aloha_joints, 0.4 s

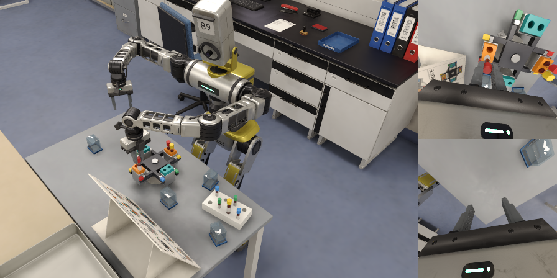R joints 89 93 -79 128 -84 98 -22, 300 -370 173, 0 0 -100, 85 -53 0, 62. L joints 96 0 -93 64 -83 90 -33, 490 -48 159, 0 0 -100, -99 11 0, 18. Torso joints 384. Base. Camera 1168 877 1202, -59 -49 -64, -65 76 2
[1.674, -0.001, -1.627, 1.118, -1.449, 1.567, -0.570, 0.16, 1.556, 1.614, -1.386, 2.232, -1.466, 1.702, -0.386, 0.56, 0.384, 0.000, 0.000, 0.000]

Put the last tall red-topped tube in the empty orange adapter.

[1.631, 0.003, -1.652, 1.127, -1.477, 1.525, -0.566, 0.11, 1.556, 1.614, -1.386, 2.231, -1.466, 1.702, -0.386, 0.56, 0.384, 0.000, 0.000, 0.000]
